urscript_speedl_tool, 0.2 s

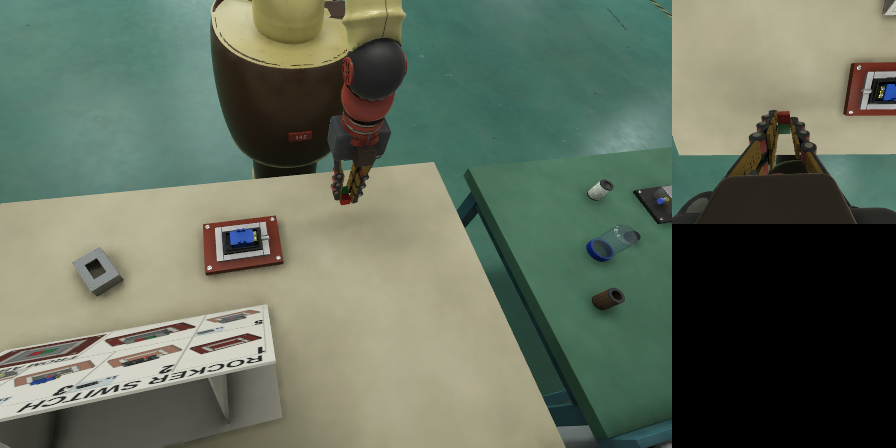R 90 567 428, 0 100 1, -97 1 -25, 19. Camera 665, 11 85 52, 99 -12 0

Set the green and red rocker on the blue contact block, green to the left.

speedl(in_tool([0.033, 0.150, 0.002, 0.00, 0.00, 1.34]), a=5)
rq_move(237)
